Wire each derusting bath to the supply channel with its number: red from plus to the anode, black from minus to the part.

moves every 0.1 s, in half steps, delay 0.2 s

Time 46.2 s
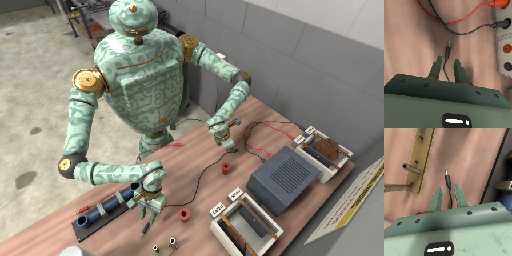C549 R459700304482589459409500542030e398655338 L552701389541590514531500405029e561644446

R492530487 L515530506e496528512
R493528490 L511526506500500500500e497522510
R494520491 L509518504
R496512495 L506512502
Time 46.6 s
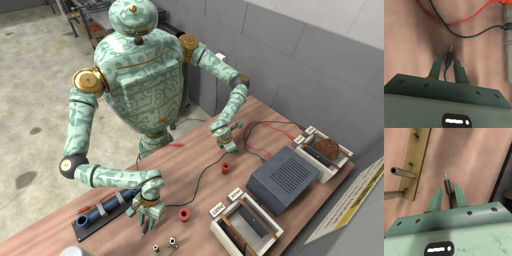C549 R457707300482589459409500541030e397658339 L555708391541590514532500405029e561650449

hold
hold
hold
R500502500502500501470 L500504503500500500470
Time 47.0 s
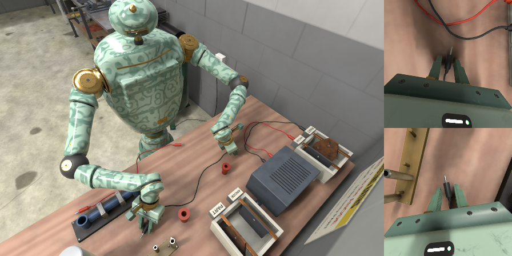C549 R457709299482589459409501541030e397658339 L556710391542590514532500405029e561651449

hold
hold
R497502500500500500500
R499492502 L500492500
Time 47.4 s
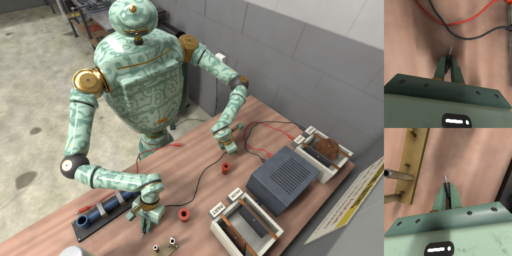C549 R457709299482589459409500541013e397658339 L556710391542590514532500405013e561651449

R499470502 L500472500
R503446512500496500500 L496450502500504500500
R506430532500488500500 L488434506500514500500
R511426548500482500500 L480428510500522500500
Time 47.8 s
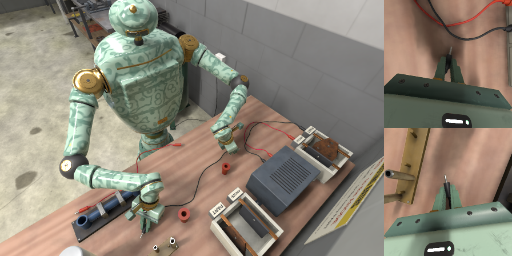C549 R457707299482589459409500541013e397657339 L556708391541590514532500405013e561649449

R513424555500478500500 L475428513500526500500
R513436555502478501500 L476438512502526501500
R509452544502482501500 L481452508503520500500
R505468529502488501500 L486468505501512498500
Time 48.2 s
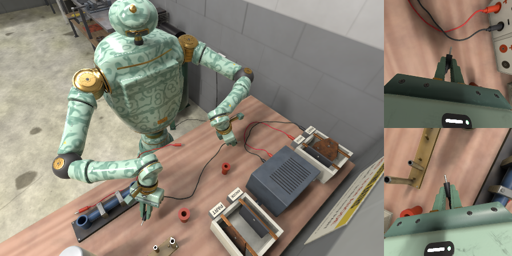C549 R459690309489589456404501527013e394650336 L552691393543590506515500401013e566638451

R505476519500492500500 L490478503500508500500
R505484514 L495486504500506500500
R503490510500498500500 L498490503500504500500
R501494506 L499494502500502500500
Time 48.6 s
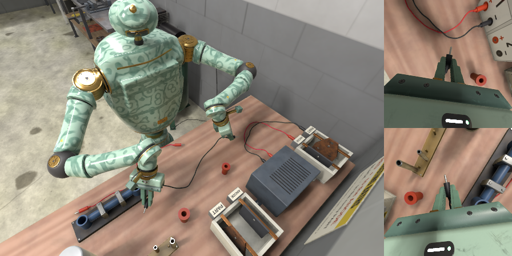C549 R461684315492589456402501519013e394647335 L549685394544590503507500400013e567634451

hold
hold
hold
R514500515501492498500 L497502488499508502500e497520500
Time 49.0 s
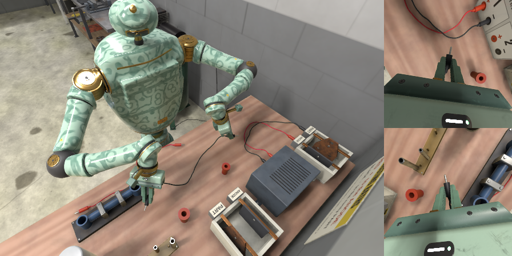C549 R461682316492589456402500519013e395646334 L549684394544590502505500400013e567634451

R530500530501486498500 L495502476496516502500
R547500548501478496500e534518505 L497504465493524502500
R560498560502472494500e541522509 L499504454492530504500
R568498566502470494500e548522509 L506502446491534506500
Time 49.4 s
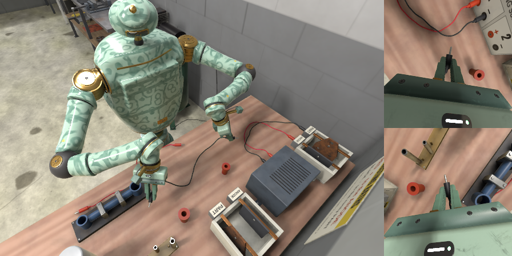C549 R465682320496590456401501512013e397646334 L549684391543590497497499400013e566637451

R569500565502468494500e549524512 L514500442489536504500
R565500560503466492500e544530515 L522512441489536504500
R564498548502464491500 L526526442489536504500
R567500534500466493500 L519530455489538504500
